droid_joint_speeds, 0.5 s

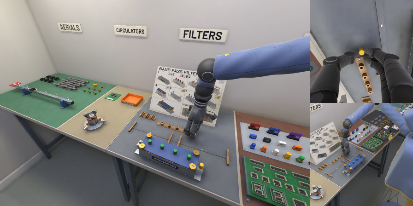R joints 113 19 -117 108 -65 17 21, 697 -4 26, -5 2 -100, -91 41 5, 13, tips 0 -18 177, 15 17 178, -15 18 178. Torso joints 595. Camera 141 25 577, 78 27 -57, 32 -95 0

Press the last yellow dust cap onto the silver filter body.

[0.00, 0.00, 0.00, 0.00, 0.00, 0.00, 0.00, 0.95, 0.000, -0.001, -0.002, 0.000, 0.001, -0.001, 0.000, -0.018, 0.001, 0.000]
